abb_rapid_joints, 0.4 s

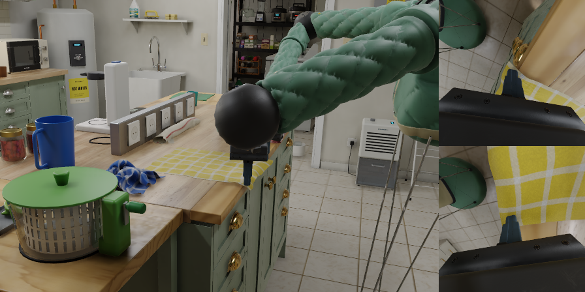R joints 90 40 -124 122 70 -62 -2, 574 -133 924, 0 0 -100, 100 -1 0, 0. L joints 66 45 -96 121 63 -80 4, 572 119 924, 0 0 -100, 97 25 0, 0. Torso joints 858. Base. Camera 260 1327 1400, 30 -91 -28, -95 -32 2
T_ROB_R: MoveAbsJ [89.6,39.7,-123.7,121.5,69.7,-61.6,-2.5], vmax, fine, tool0;
T_ROB_R: g_MoveTo 0.0;
T_ROB_L: MoveAbsJ [65.8,44.6,-95.5,121.4,62.6,-80.0,4.5], vmax, fine, tool0;
T_ROB_L: g_MoveTo 0.0;
Set_torso [858.4];
Set_base [0.0,0.0,0.0];

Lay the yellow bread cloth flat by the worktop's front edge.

T_ROB_R: MoveAbsJ [90.1,40.0,-123.5,121.9,70.3,-62.0,-2.7], vmax, fine, tool0;
T_ROB_L: MoveAbsJ [66.2,44.7,-95.2,121.8,63.2,-80.5,4.5], vmax, fine, tool0;
Set_base [0.0,0.1,0.0];
